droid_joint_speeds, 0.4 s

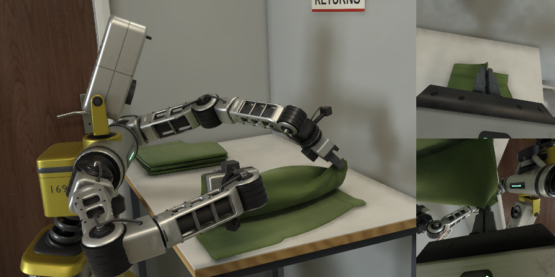R joints 65 73 -55 99 -13 86 -77, 351 -212 991, -30 95 -12, -95 -30 0, 2. L joints 107 -10 -112 39 -103 76 69, 677 30 922, 63 32 -71, 34 -93 -11, 5. Torso joints 236. Base. Camera 374 -1409 1389, -3 97 -25, 100 2 -7

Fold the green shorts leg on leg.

[-0.20, 0.12, -0.24, -0.14, 0.10, 0.04, -0.48, 1.00, -0.15, -0.16, -0.04, -0.23, -0.05, -0.08, 0.01, 1.00, 0.002, 0.000, 0.000, 0.000]
